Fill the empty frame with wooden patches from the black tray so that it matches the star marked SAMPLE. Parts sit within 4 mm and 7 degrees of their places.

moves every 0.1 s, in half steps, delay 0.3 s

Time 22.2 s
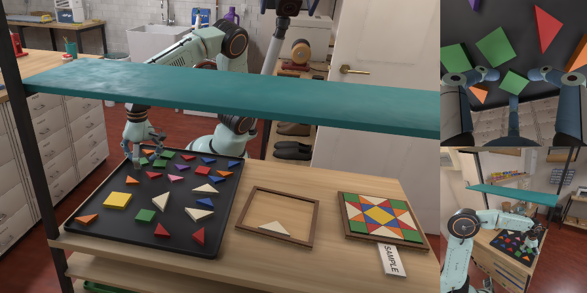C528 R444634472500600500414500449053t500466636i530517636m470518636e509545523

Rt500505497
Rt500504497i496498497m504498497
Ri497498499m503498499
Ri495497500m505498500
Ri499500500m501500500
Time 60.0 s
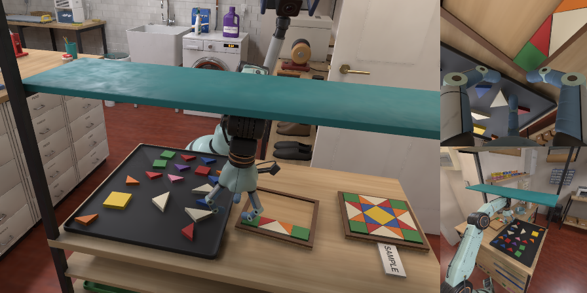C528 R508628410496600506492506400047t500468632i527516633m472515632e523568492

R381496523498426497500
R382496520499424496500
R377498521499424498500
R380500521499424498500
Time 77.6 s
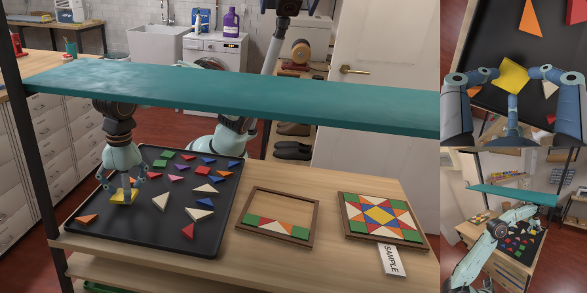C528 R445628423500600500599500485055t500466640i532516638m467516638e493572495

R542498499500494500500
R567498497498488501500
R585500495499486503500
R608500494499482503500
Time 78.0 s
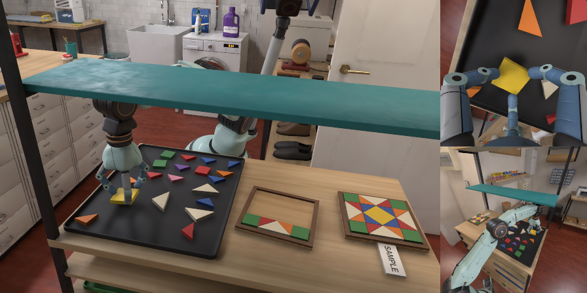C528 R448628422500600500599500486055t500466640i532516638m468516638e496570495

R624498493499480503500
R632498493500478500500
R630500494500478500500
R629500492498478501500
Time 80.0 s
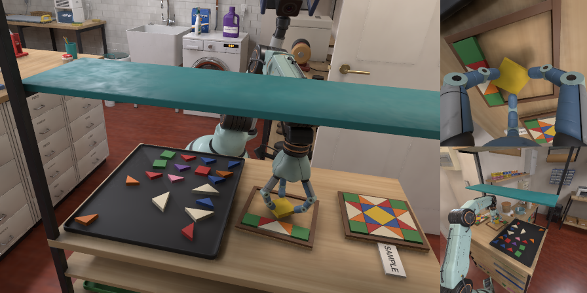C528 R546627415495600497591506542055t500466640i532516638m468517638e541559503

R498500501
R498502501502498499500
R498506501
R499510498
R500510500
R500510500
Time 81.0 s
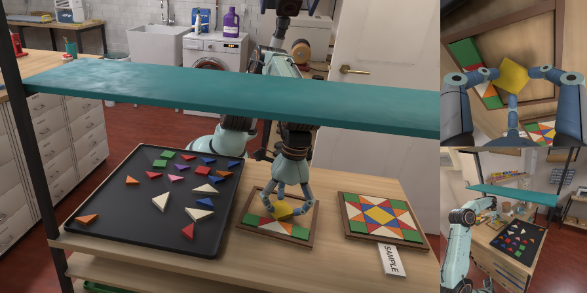C528 R546630415495600498590505543055t500466640i532516638m468517638e541560503

hold
R500500500
hold
Ri492498497m508497497
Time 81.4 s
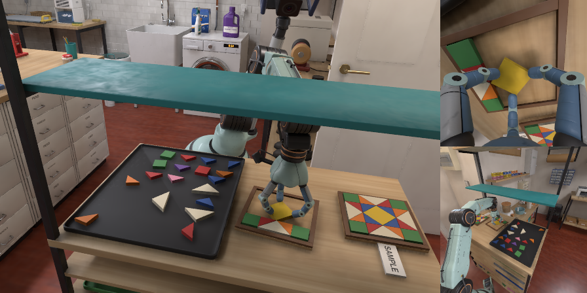C528 R545630415495600498590505543055t500466640i532516638m467517638e541560503

R500498500t500501500i497499499m503499499
R500496500t500499501i501500501m499500501
R500494500t500498503i503501504m497502504
R500492500i503502504
R500492500t500498502i502502503
R500492500t500498500i500502501m500501501
R500494500t500498499m501501500
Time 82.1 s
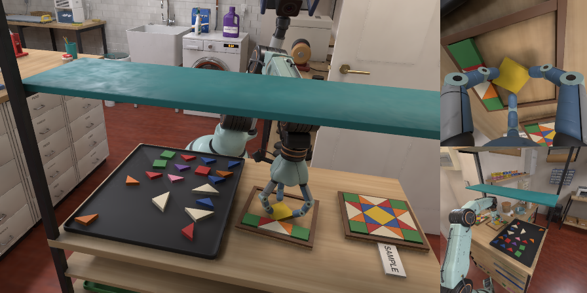C528 R545629415495600498590505543060t500464642i535517641m465518642e541559503

R500496500t500497499m501501500
R500498500i500501500
Rt500498500
hold
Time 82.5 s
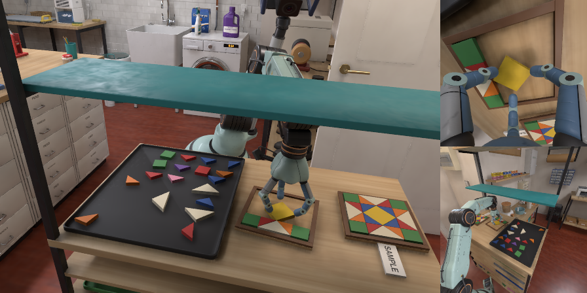C528 R545628415495600498590505543063t500462642i535519642m465519642e541559503

hold
R486498512499502498500t500505497i491495490m509495490
R470496524t500512491i489494490m510494490
R451494539501504497500m509495492
R439496549502506499500t500507494i498499498m502499498
R422496560502508499500t500501500i498499499m502499499
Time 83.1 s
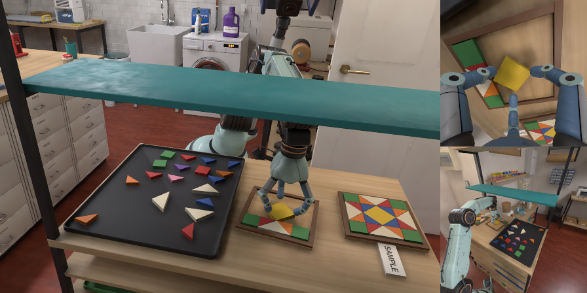C528 R544628417496600498591505542054t500463640i530517637m470517637e540557506

R408496572502510499500t500494505i495497498m505497498
R406488576501510497500t500495503i499499500m501500500
R408482575502508499500t500503497
R417494566503508498500
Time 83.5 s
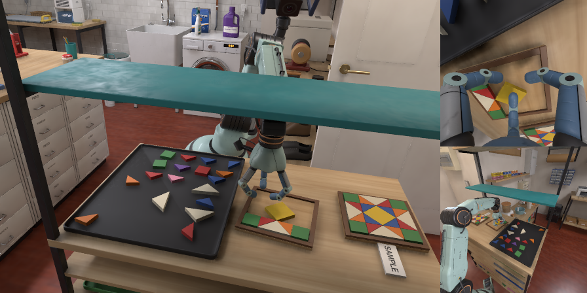C528 R529627429498600498593503538040t500472634i524514632m476514632e536548517

R431512555503508498500
R446520542t500501499
R462518530501504502500
R478512517
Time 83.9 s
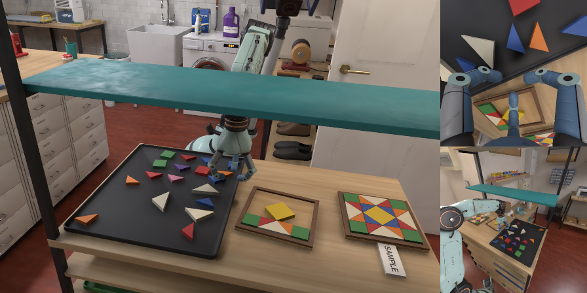C528 R510625444500600499595500532038t500472633i523513632m477514633e533543527

R490506507
hold
hold
R500500500
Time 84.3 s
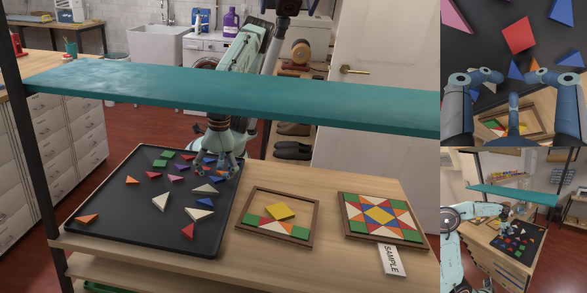C528 R503629450500600499596500529038t500473633i523513632m476514633e533542529

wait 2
R499512503t500505500i496498500m504497500
R501522504502498499500
R499522503i496498500m504498500
R500516500500500500500t500503500i496498500m505498500
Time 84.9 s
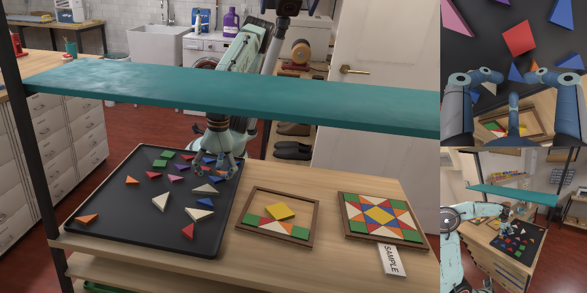C528 R503629450500600499596500529038t500473633i523513632m477514633e533542529

R500512500t500503500i496498500m504498500
R500508500t500503500i496498500m504497500
Rt500503500i496498500m504497500
Rt500504500i496498500m504497500
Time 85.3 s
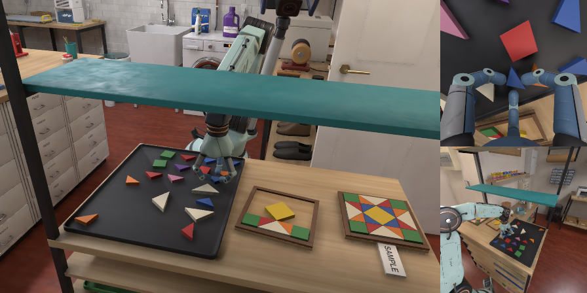C528 R503633451500600500595500530027t500479633i518511632m482511633e532543528

R500500500t500504500i496498500m505498500
R500500500t500500499i499499499m502499499
R500494500t500502498i496497497m505498496
R500484500t500504496i493496495m508496494
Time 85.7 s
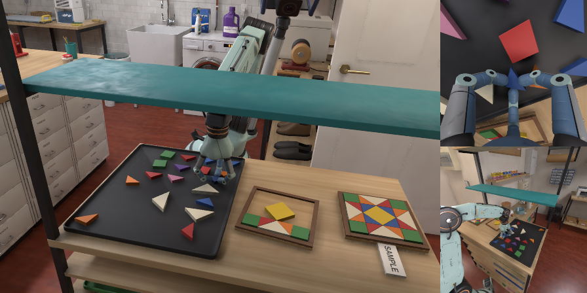C528 R503634451500600500595500530019t500482633i515509633m485508633e532543528

R500474500t500505497
R503470498i492496495
R513466487500494500500t500505497
R527464475500488500500
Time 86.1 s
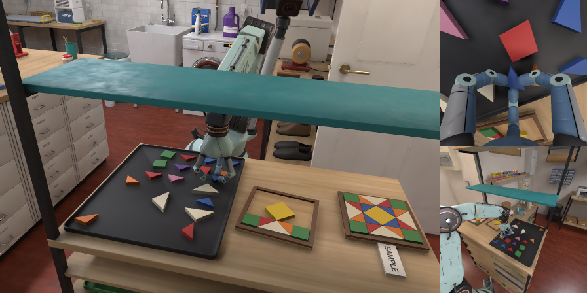C528 R503632451500600500595500530019t500481633i515508633m486508633e532543529

R541476461500484500500
R554492448500478500500
R567510435500472500500
R579520424500468500500
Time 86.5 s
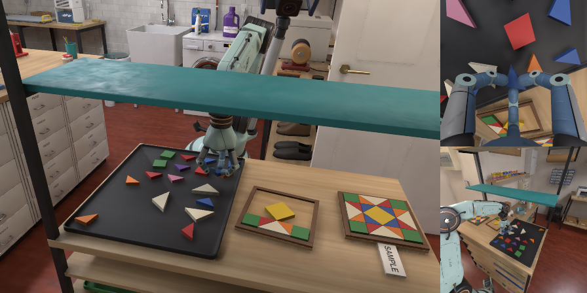C528 R507624447500600500594500535019t500481633i515508633m486508633e533543527

R584516421499466498500
R584508424499466498500
R584506421499466498500
R583508422499468498500
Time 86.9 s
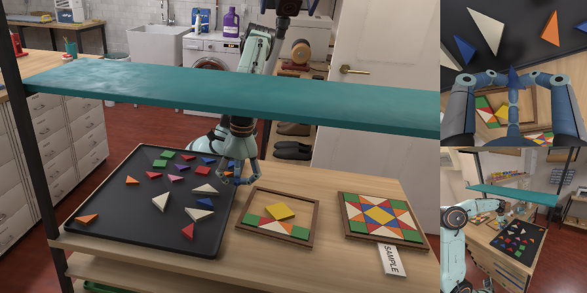C528 R522626432499600501584500554019t500481633i515508633m486508633e534550515

R574506430499470498500
R563502442499474498500
R547502455499480498500
R534506468499486498500
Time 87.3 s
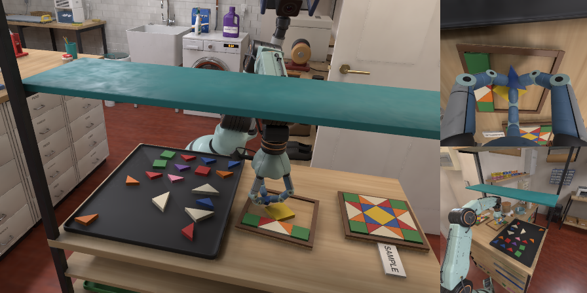C528 R540628415499600501568500573019t500482633i515508633m486508633e538562500

R518506481499492498500
R508504490
hold
hold
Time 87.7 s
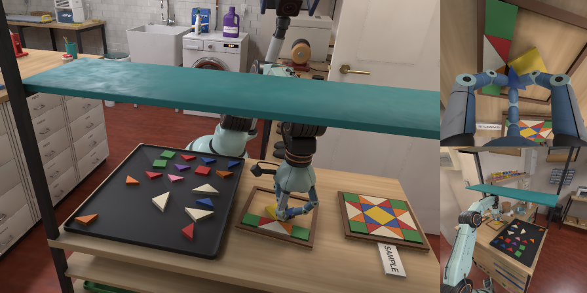C528 R549628406500600501558500582019t500482633i515508633m486508633e540570492

R500500500
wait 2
R503502501503500501500
R504502499506498501500
R504502499508498502500
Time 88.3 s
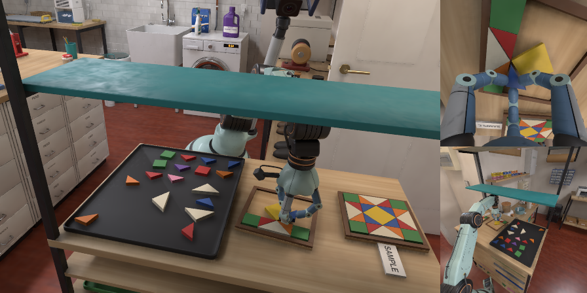C528 R550629405500600500557500582019t500482633i515508633m486508633e540571492

hold
R500504500
R500506500
R500508500
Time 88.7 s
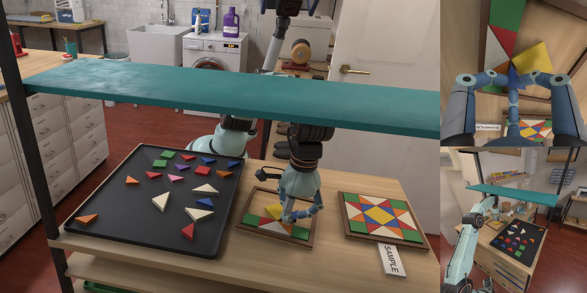C528 R550629405499600505556497583019t500482633i515508633m486508633e540575489

R500508500
R498506501
R493506500
R490504499
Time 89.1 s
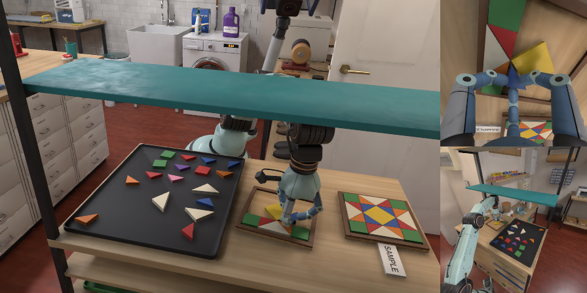C528 R550631406499600505556497583019t500482633i515508633m486508633e540575489

hold
hold
hold
Rt500503498i495498497m504497497
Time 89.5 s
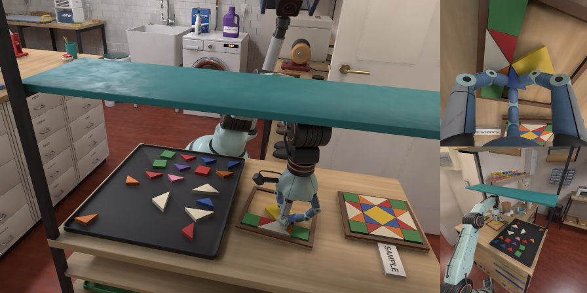C528 R549631406499600505556497583019t500482633i515508633m486508633e540574489

Rt500501500i499500500m501500500
Rt500498500i502501500m498501500
Rt500496500i504502500m497502500
Rt500492500i508504500m492505500
Rt500493500i507504500m492505500
hold
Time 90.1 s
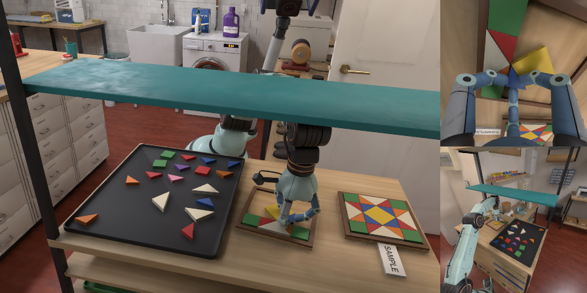C528 R549631406499600505556497583020t500481633i516509633m485508633e540574489

hold
Ri501501500
hold
R500496500
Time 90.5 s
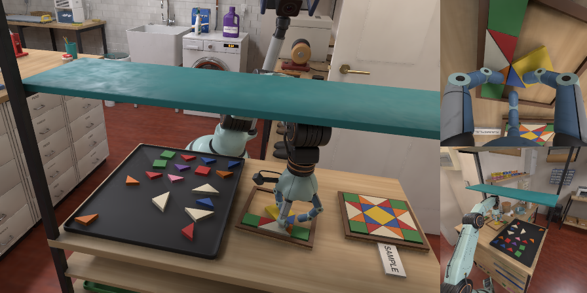C528 R549631406499600505556497583037t500473633i523513633m477513633e540574489

R500488500
R496482505
R484482520500504500500
R471486540500512500500
R457492559498518501500
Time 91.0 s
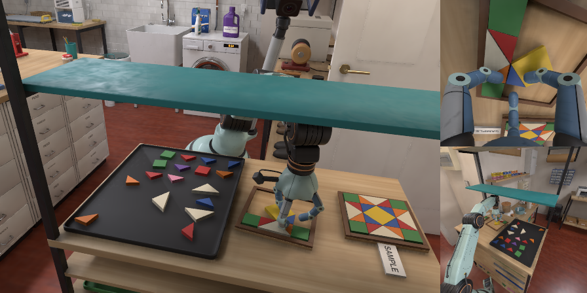C528 R549630406499600505556497583038t500473633i523513633m477513633e540574489

R442494576498522501500
R429494592498526501500
R421490602498528501500
R420482607499530503500
